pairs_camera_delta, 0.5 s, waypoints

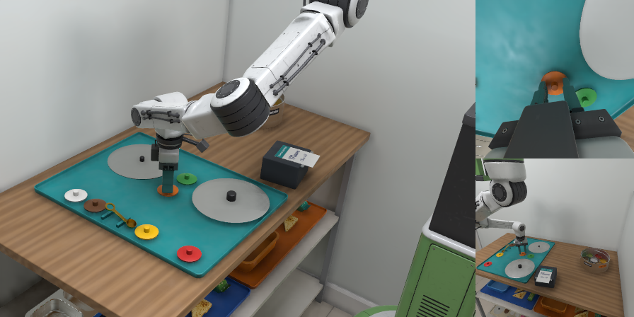R -187 68 1565, -10 86 50, -8 -51 86, 32. Base. Camera 893, 10 -86 -50

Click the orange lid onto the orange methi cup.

position x=+0 y=+3 z=+2 rotation rx=+0.0 ry=+0.0 rz=+0.1 grip=-25 | base forward=+0 left=+0 turn_left=+0.0
